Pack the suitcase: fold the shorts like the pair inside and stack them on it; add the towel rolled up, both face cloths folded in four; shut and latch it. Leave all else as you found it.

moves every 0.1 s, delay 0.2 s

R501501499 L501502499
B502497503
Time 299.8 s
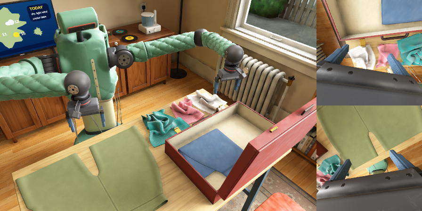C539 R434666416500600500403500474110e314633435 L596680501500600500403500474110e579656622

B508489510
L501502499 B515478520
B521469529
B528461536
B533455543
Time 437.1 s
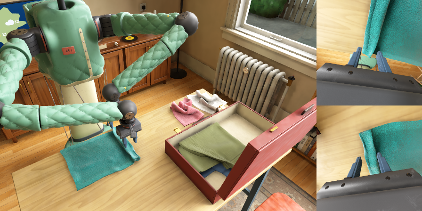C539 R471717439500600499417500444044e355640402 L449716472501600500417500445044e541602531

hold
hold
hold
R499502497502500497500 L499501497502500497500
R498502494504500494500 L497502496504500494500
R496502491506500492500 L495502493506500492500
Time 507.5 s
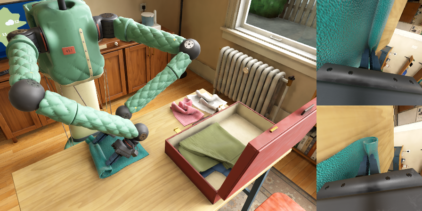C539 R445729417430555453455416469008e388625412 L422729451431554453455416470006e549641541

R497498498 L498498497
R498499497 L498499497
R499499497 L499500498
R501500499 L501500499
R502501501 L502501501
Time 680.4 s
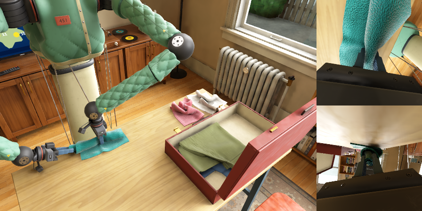C539 R397725437576539551436535568018e291600388 L428732457500600500444500583024e532611484

R496499497498500499500e483498507
R496500497499499499500e485498506
R496500497499499499500
R497500497498499499500
R497500497
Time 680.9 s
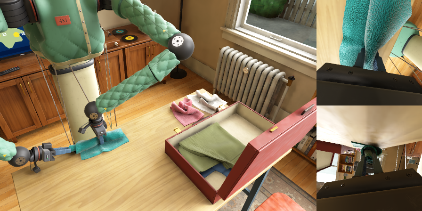C539 R395724436577539551436538567018e287599390 L428732457500600500444500583024e532611484

R497500497499499499500
R496499497498499499500
R497499497e484497507
R497499497499499499500
hold
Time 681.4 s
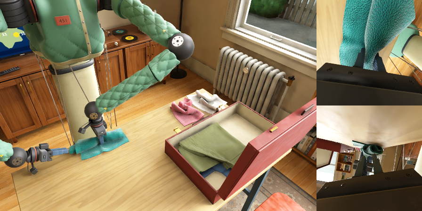C539 R392723434577539551436542564018e284598391 L428732457500600500444500583023e532611484

R499501499499500500500
hold
hold
hold
R500499499498498498500
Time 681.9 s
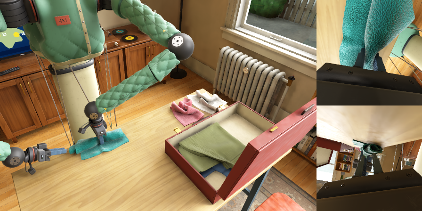C539 R391722434577539551436543563018e283597391 L428732457500600500444500583023e532611484

R498495498495497496500
R496492497492496495500
R494489497490495493500
R494489498489494493500
R495489498489494492500
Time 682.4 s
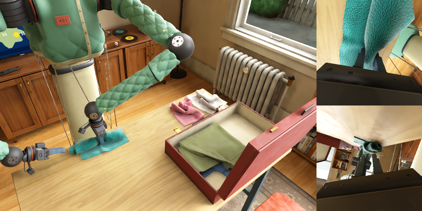C539 R389719433577539551436553556018e278595393 L428732457500600500444500583023e532611484

R496490498489494492500e473497515
R496491498489494493500e470500518
R497491498489494493500e469500519
R497490498488494493500e473499518
R497492498488494493500e475496516
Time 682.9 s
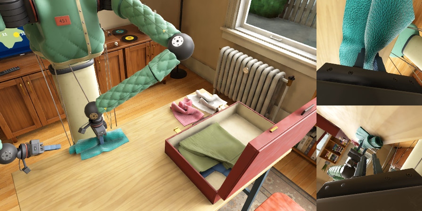C539 R386713432576539551440572535018e268594399 L428732457500600500444500583023e532611484

R497492498488494493500e476499517
R498492499489494493500e475500518
R498492499489494494500e474502520
R498492499488494494500e476500519
R498493498489494493500e480499516
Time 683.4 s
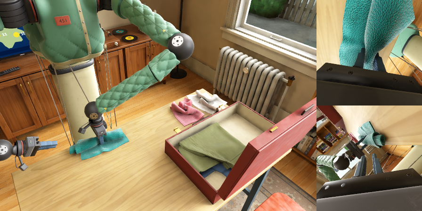C539 R384707431576541551447584511018e258595406 L428732457500600500444500583023e532611484

R499495499491495494500
R500497500493496496500
hold
hold
hold
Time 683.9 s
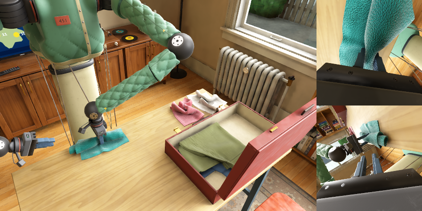C539 R383704431575542551456589491018e254594409 L428732457500600500444500583023e532611484

hold
R503501499499500500500
R505501497497501499500
R507501496496501498500
R509501496495501497500e495498504
R512501495493501497500e497497502
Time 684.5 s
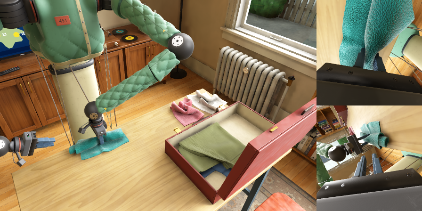C539 R384704430576543549457590489018e254595409 L428732457500600500444500583023e532611484

R514501493490501497500e496498503
R515502492489502496500e496499503
R515501491488502496500e496498503
R516502491486502497500e498499502
R516502491484501497500e497499502
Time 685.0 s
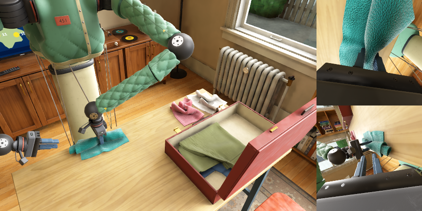C539 R390704427580545540463589475018e257595407 L428732457500600500444500583023e532611484

R517502490483501498500e498500502
R516503489482501499500e499499501
R516504489481500500500
R514505490481499502500
R512506491481498504500
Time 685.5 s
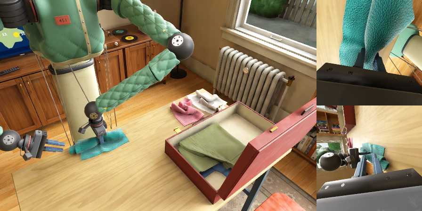C539 R399705422582552523465578448018e261596404 L428732457500600500444500583023e532612484

R510507492479497505500e500498499
R508507493479496507500e500500500
R499500501506501499500e488499509
hold
hold
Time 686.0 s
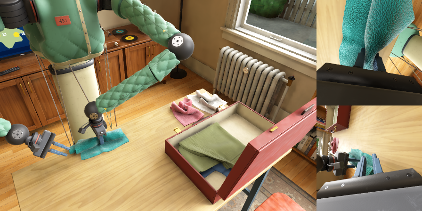C539 R404707418577563508464555425018e264596402 L428732457500600500444500583023e532611484

hold
hold
R501501502499498502500
R498502505497495503500 L502501499500500500503
R496503507496492504500
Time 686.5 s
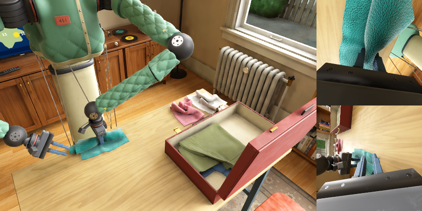C539 R402706419580559513464564432018e265595401 L428732457500600500444500583023e532611484

R495503508495491505500
R497502504496494504500
hold
hold
hold
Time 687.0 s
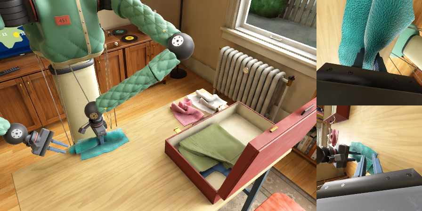C539 R400707422574565518469556424018e271586397 L429732456500600500444500583027e532611484

hold
hold
hold
hold
hold
hold
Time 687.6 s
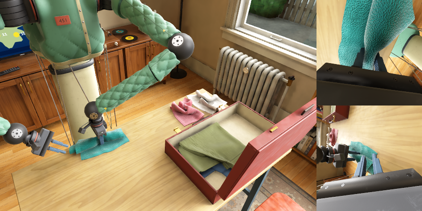C539 R400707422574565518469557424018e272586396 L429732456500600500444500583027e532611484

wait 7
R500502501499498501500e494495504
R497503505497494503500e502487499
R495504507494491505500e500489499 L501502499500500500504
R495504508493489506500e471516518 L502502499e497500497
R492504511492486508500e464521522
